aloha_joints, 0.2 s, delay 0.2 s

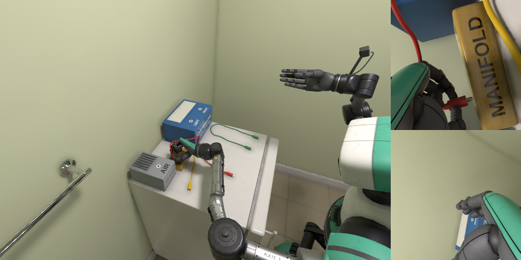R joints 105 72 -26 138 -116 90 -20, 454 -218 1263, 80 59 7, 58 -75 -32, 96, tips 15 -12 123, 21 106 124, 4 106 125, -13 107 122, -28 104 102. L joints 98 22 -84 80 7 -74 15, 765 129 914, 54 74 -41, -84 53 -13, 1, tips 17 -35 106, 18 -58 108, 6 -45 63, -10 -43 56, -22 -42 51. Torso joints 127. Base. Camera 293 526 1553, 49 -60 -63, -78 -63 -1
[1.714, 0.391, -1.460, 1.388, 0.126, -1.285, 0.266, 0.01, 0.017, -0.035, 0.106, 0.018, -0.058, 0.108, 0.006, -0.045, 0.063, -0.010, -0.043, 0.056, -0.022, -0.042, 0.051, 1.829, 1.255, -0.454, 2.405, -2.026, 1.566, -0.347, 1.00, 0.015, -0.012, 0.123, 0.021, 0.106, 0.124, 0.004, 0.106, 0.125, -0.013, 0.107, 0.122, -0.028, 0.104, 0.102, 0.127, 0.000, 0.000, 0.000]

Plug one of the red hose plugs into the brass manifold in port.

[1.698, 0.384, -1.466, 1.372, 0.112, -1.274, 0.279, 0.00, 0.021, -0.060, 0.089, 0.024, -0.033, 0.090, 0.006, -0.045, 0.063, -0.010, -0.042, 0.056, -0.022, -0.042, 0.051, 1.828, 1.252, -0.457, 2.402, -2.030, 1.565, -0.348, 1.00, 0.015, -0.012, 0.123, 0.021, 0.106, 0.124, 0.004, 0.106, 0.125, -0.013, 0.107, 0.122, -0.028, 0.104, 0.102, 0.126, 0.000, 0.000, 0.000]
